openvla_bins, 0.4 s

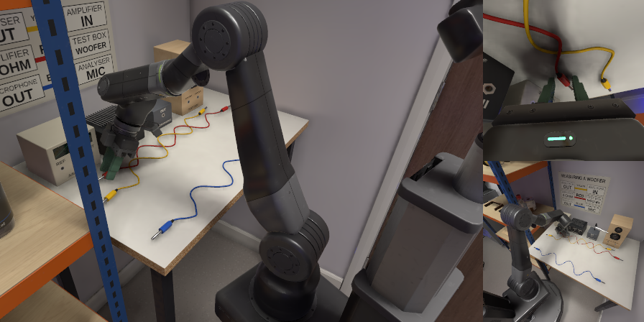R -360 27 904, -44 86 24, 61 49 -63, 34. Camera 573, 7 -82 -56

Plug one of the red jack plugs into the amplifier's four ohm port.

128 128 128 128 128 128 0
